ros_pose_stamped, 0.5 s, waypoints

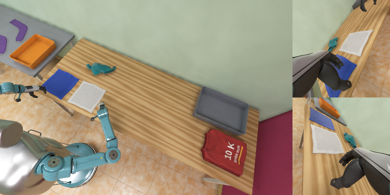R 514 -185 132, 0 0 -100, 75 67 0, 57, tips 15 11 125, 21 83 126, 4 83 125. L 395 330 162, 0 0 -100, -92 39 0, 52, tips 15 -13 124, 21 -80 125, 4 -80 126. Base. Camera 235 -611 1296, 43 12 -90, 43 -90 8
right_pose: {position: {x: 0.5136, y: -0.1855, z: 0.1318}, orientation: {x: -0.409, y: -0.913, z: 0.000, w: 0.002}}
right_gripper: {position: 0.0570}
right_thumb: {thumb_x: 0.0154, thumb_y: 0.0110, thumb_z: 0.1247}
right_index: {index_x: 0.0212, index_y: 0.0831, index_z: 0.1257}
right_middle: {middle_x: 0.0041, middle_y: 0.0828, middle_z: 0.1253}
left_pose: {position: {x: 0.3946, y: 0.3301, z: 0.1622}, orientation: {x: 0.551, y: -0.834, z: 0.002, w: 0.000}}
left_gripper: {position: 0.0523}
left_thumb: {thumb_x: 0.0153, thumb_y: -0.0128, thumb_z: 0.1244}
left_index: {index_x: 0.0209, index_y: -0.0801, index_z: 0.1253}
left_middle: {middle_x: 0.0043, middle_y: -0.0801, middle_z: 0.1256}
base: {forward: 0.0000, left: 0.0000, turn_left: 0.000}

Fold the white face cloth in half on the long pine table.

right_pose: {position: {x: 0.5136, y: -0.1863, z: 0.1316}, orientation: {x: -0.409, y: -0.913, z: -0.001, w: 0.002}}
right_gripper: {position: 0.0569}
right_thumb: {thumb_x: 0.0152, thumb_y: 0.0110, thumb_z: 0.1247}
right_index: {index_x: 0.0213, index_y: 0.0830, index_z: 0.1257}
right_middle: {middle_x: 0.0041, middle_y: 0.0834, middle_z: 0.1253}
left_pose: {position: {x: 0.3947, y: 0.3292, z: 0.1627}, orientation: {x: 0.551, y: -0.834, z: 0.002, w: 0.000}}
left_gripper: {position: 0.0525}
left_thumb: {thumb_x: 0.0153, thumb_y: -0.0130, thumb_z: 0.1237}
left_index: {index_x: 0.0209, index_y: -0.0803, index_z: 0.1246}
left_middle: {middle_x: 0.0043, middle_y: -0.0797, middle_z: 0.1252}
base: {forward: -0.0285, left: 0.0588, turn_left: 0.023}
